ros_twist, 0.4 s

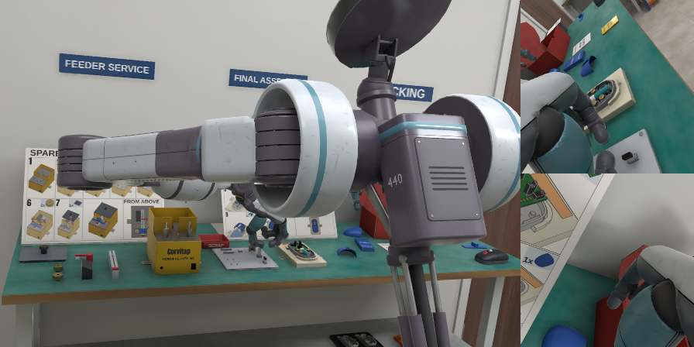R 868 -479 123, -10 -18 -98, 86 -50 0, 40, tips 21 16 153, 21 100 155, 9 54 93. L 632 -25 54, 18 -2 -98, -9 100 -4, 2, tips 24 -42 133, 27 -75 136, 8 -54 93. Base. Camera -741 604 563, 90 -39 -19, -38 -92 9

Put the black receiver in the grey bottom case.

right_twist: {linear: {x: 0.000, y: 0.000, z: 0.000}, angular: {x: 0.00, y: 0.00, z: 0.00}}
right_gripper: {position: 0.041}
right_thumb: {thumb_x: 0.000, thumb_y: 0.000, thumb_z: 0.000}
right_index: {index_x: 0.000, index_y: 0.000, index_z: 0.000}
right_middle: {middle_x: 0.000, middle_y: 0.000, middle_z: 0.000}
left_twist: {linear: {x: -0.001, y: 0.002, z: 0.000}, angular: {x: 0.01, y: 0.00, z: -0.01}}
left_gripper: {position: 0.002}
left_thumb: {thumb_x: 0.000, thumb_y: 0.000, thumb_z: 0.000}
left_index: {index_x: 0.000, index_y: 0.000, index_z: 0.000}
left_middle: {middle_x: 0.000, middle_y: 0.000, middle_z: 0.000}
cmd_vel: {linear: {x: 0.000, y: 0.000}, angular: {z: 0.000}}
